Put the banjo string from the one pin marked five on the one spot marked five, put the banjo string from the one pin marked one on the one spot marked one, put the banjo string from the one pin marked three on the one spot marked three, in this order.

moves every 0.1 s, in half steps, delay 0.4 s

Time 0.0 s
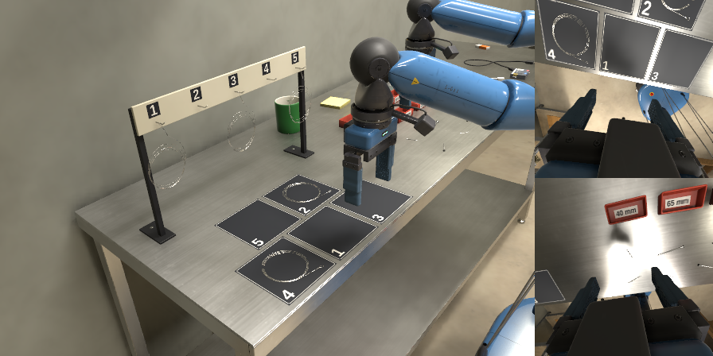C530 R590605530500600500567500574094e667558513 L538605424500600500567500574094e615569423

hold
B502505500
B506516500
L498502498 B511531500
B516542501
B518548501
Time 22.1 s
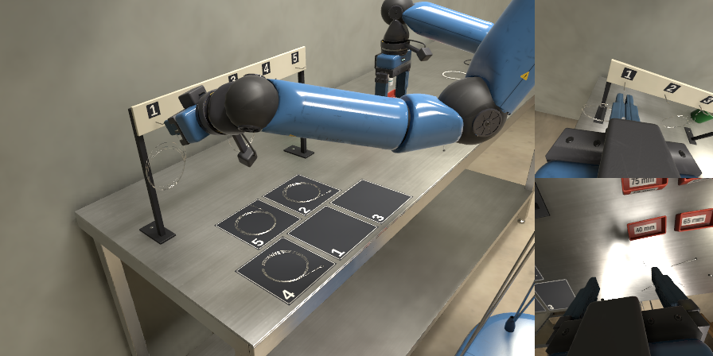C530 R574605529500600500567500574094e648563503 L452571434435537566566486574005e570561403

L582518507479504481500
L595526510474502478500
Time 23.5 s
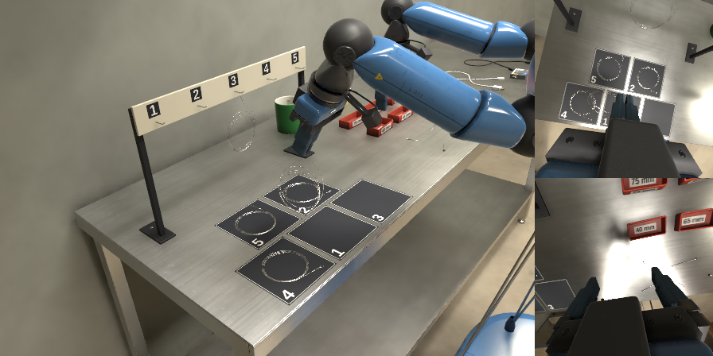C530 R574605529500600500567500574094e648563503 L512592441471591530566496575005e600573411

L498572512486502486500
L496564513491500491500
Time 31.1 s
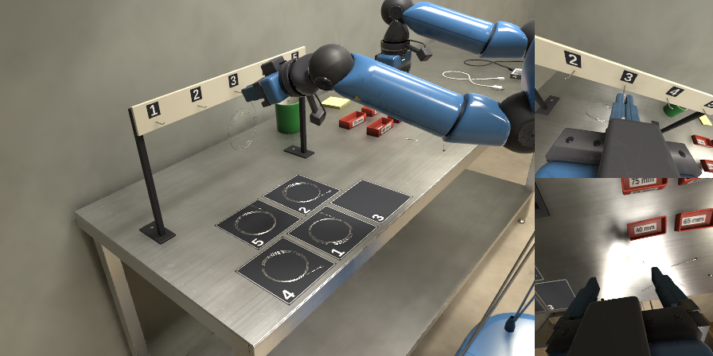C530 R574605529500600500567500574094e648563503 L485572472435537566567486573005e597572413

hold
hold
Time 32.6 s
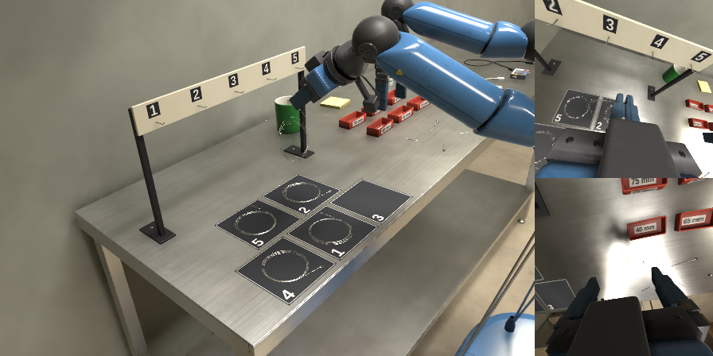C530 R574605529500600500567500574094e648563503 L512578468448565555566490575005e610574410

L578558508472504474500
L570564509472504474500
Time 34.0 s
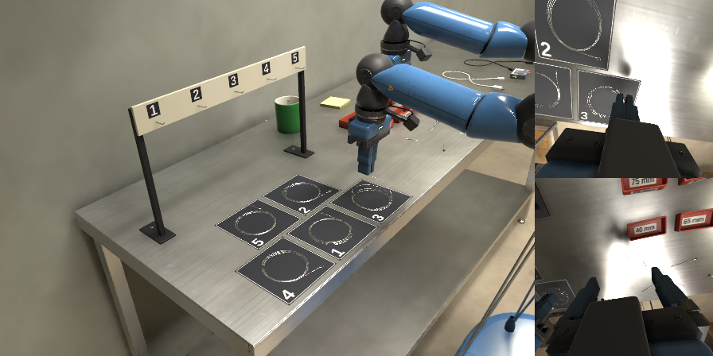C530 R574605529500600500567500574094e648563503 L548625475497600503569500572005e607573417

hold
hold
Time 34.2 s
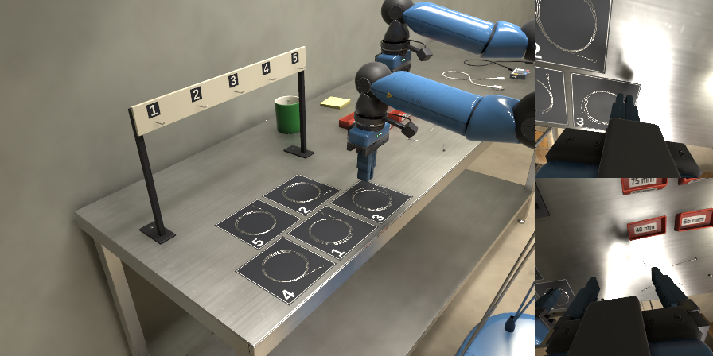C530 R574605529500600500567500574094e648563503 L548630475497600503569500572005e606573417

hold
hold
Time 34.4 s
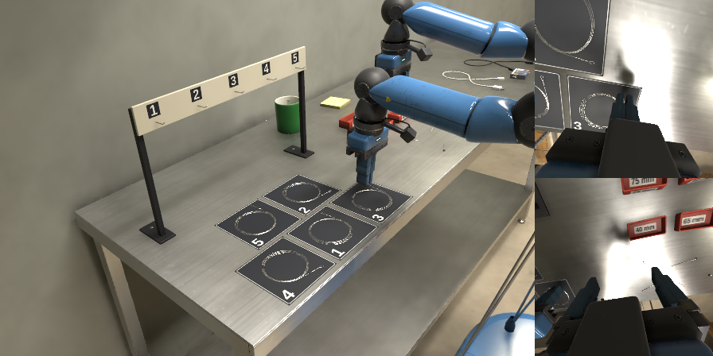C530 R574605529500600500567500574094e648563503 L547632476497600503569500572005e606573418

hold
hold
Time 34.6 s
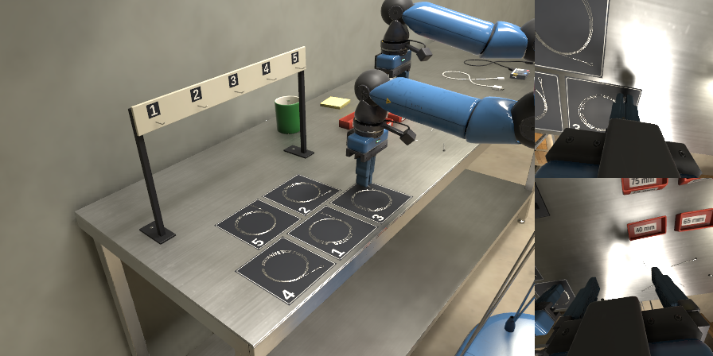C530 R574605529500600500567500574094e648563503 L547633476496600503569500572010e606573418

hold
L502488500
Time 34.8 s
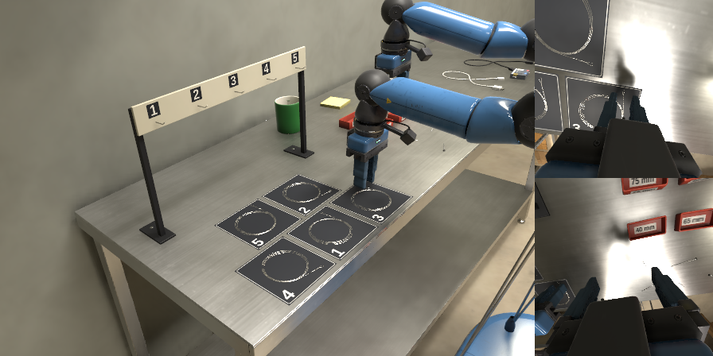C530 R574605529500600500567500574094e648563503 L547633476496600503569500572026e606573417

L502474500502500500540
L502458498505500503540
L503448495507500509540
L507440495512500512540
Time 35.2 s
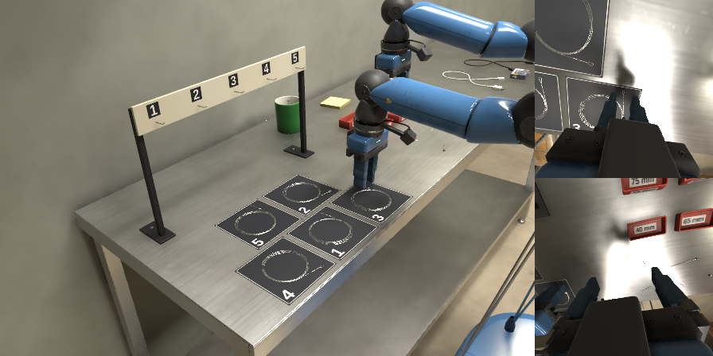C530 R574605529500600500567500574094e648563503 L547633476496600503569500572026e606573417

L509436493512500512540
L510442488512500512540
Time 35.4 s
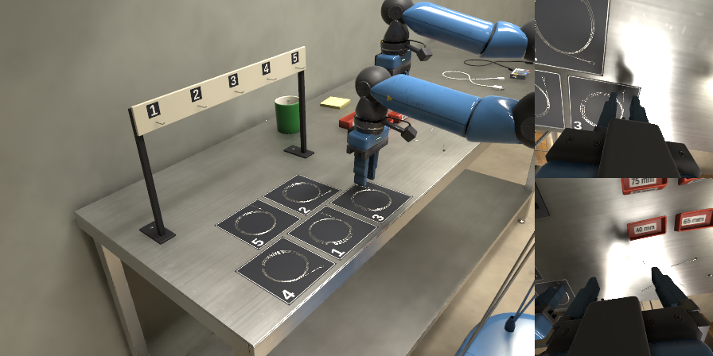C530 R574605529500600500567500574094e648563503 L547630476496600504569500572026e607573417

L511454490510500511540
L509466493507500507500
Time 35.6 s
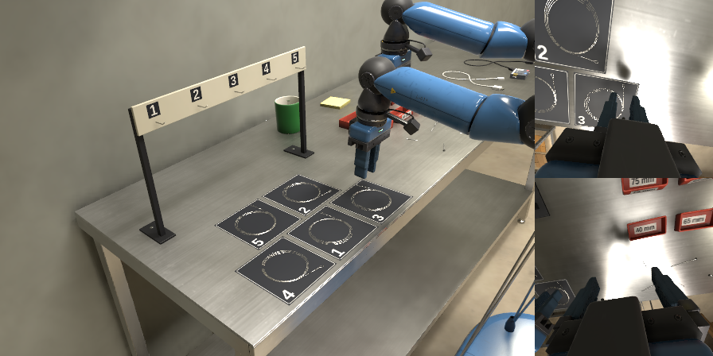C530 R574605529500600500567500574094e648563503 L547624475493599507569500572026e609573415

L507478495505500505500
L503490495
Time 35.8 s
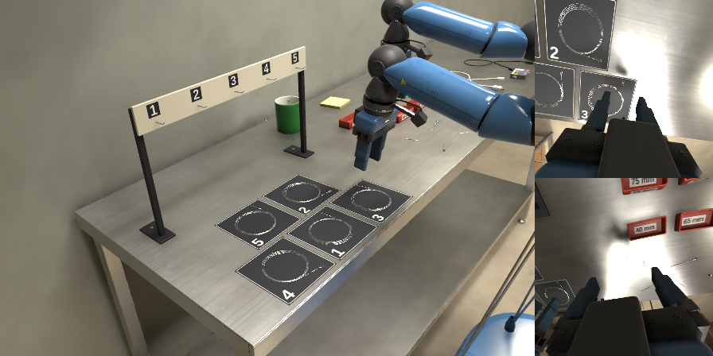C530 R574605529500600500567500574094e648563503 L548617475488599512569500572054e612574412

hold
hold
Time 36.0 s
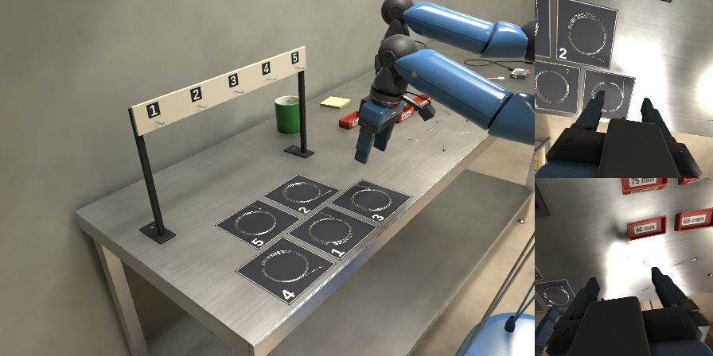C530 R574605529500600500567500574094e648563503 L550612473484597516569500572071e614574409

hold
hold
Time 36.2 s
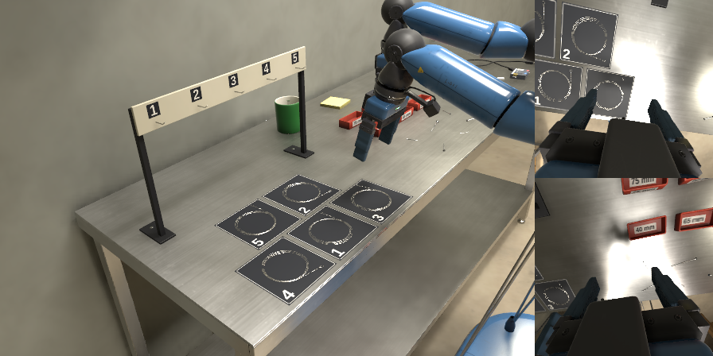C530 R574605529500600500567500574094e648563503 L551609473482597518569500572094e616574408

hold
hold
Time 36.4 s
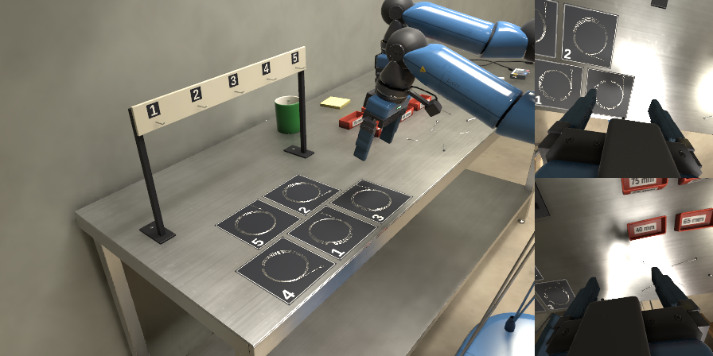C530 R574605529500600500567500574094e648563503 L551609472481597518569500572094e616574408

hold
hold
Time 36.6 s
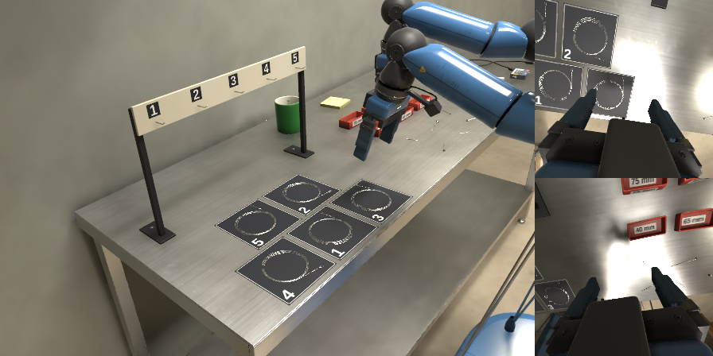C530 R574605529500600500567500574094e648563503 L551609472481597518569500572094e616574408

hold
hold
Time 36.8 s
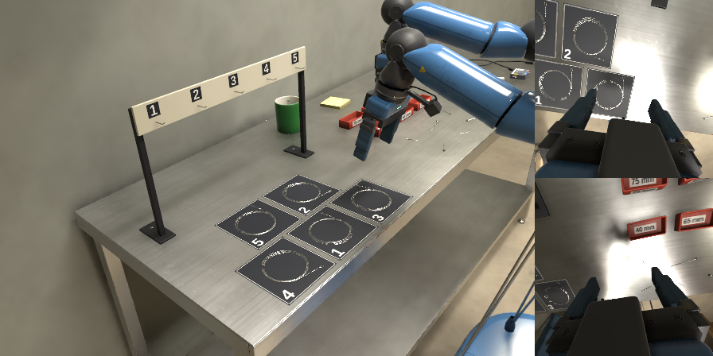C530 R574605529500600500567500574094e648563503 L551609472481597518569500572094e616574408

hold
hold
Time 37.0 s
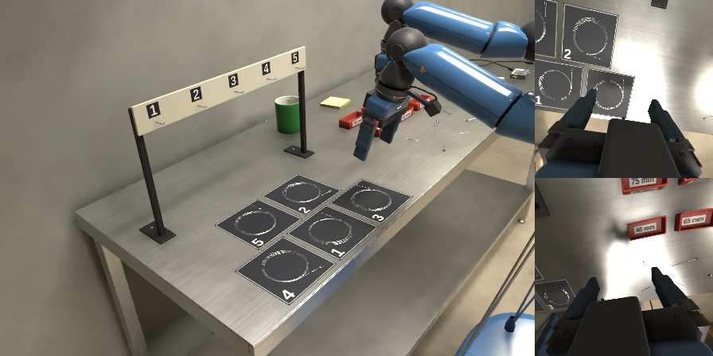C530 R574605529500600500567500574094e648563503 L551609472481597518569500572094e616574408

done
